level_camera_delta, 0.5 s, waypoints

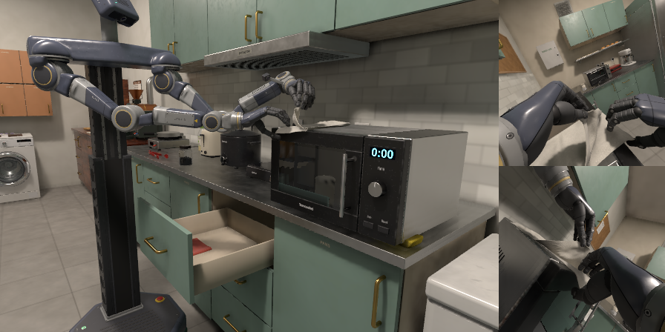R 112 86 1084, 81 58 -9, 58 -81 -6, 38, tips 15 20 124, 21 73 125, 4 74 125, -13 74 122, -28 76 109. L 170 3 1106, -4 77 -64, -40 57 72, 0, tips 13 -44 125, 21 -54 126, 4 -52 128, -13 -47 121, -28 -49 109. Camera 1271, 0 19 98, 100 0 0

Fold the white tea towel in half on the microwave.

R495494500500500500484t500508500i500490500m500492500r500490500l500490500 L500500500500500500501t503479492i499512495m501509495r500500500l500499500
